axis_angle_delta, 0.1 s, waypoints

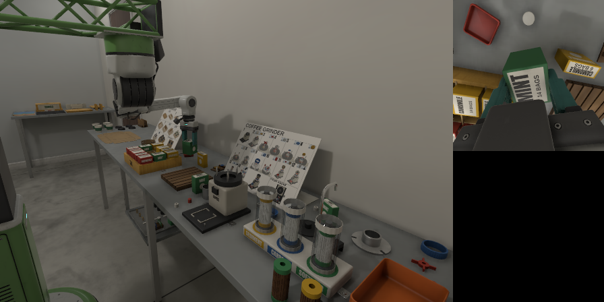R 728 364 122, 0 0 -100, 39 -92 0, 57. Base. Camera 75 -808 483, 59 75 -30, 79 -62 1

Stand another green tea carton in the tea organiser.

position: -0.9 0.5 2.8; rotation: -0.74 0.58 0.34 0.4; gripper: 5.5
base: 0.0 0.0 0.0
